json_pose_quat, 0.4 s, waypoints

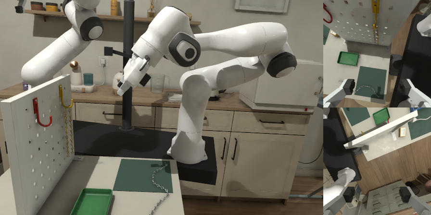R 461 -146 496, 5 11 -99, 98 -22 2, 80. L 362 142 287, 19 -54 -82, -95 -33 0, 80. Camera 1044 372 451, -94 -14 -30, -16 98 6
{"right": {"position": [0.461, -0.146, 0.496], "rotation": [0.029, -0.778, -0.626, -0.054], "gripper": 0.080}, "left": {"position": [0.362, 0.142, 0.287], "rotation": [0.174, 0.777, -0.554, 0.245], "gripper": 0.080}}

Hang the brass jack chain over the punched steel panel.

{"done": true}
